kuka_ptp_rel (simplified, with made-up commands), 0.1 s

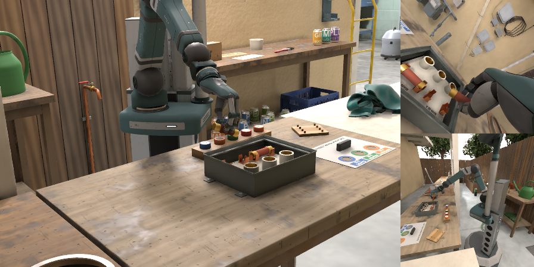R joints -36 17 107 3 -15, 554 370 133, 33 5 -94, 64 72 26, 16, tips 15 29 124, 21 60 125, 4 60 125. Torso joints 491. Base. Camera 1771 571 511, -93 -21 -30, -21 98 -3

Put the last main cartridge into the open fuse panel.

PTP_REL {A1 -0.50, A2 1.24, A3 -0.26, A4 -0.53, A5 0.23}
GRIP(1.6)
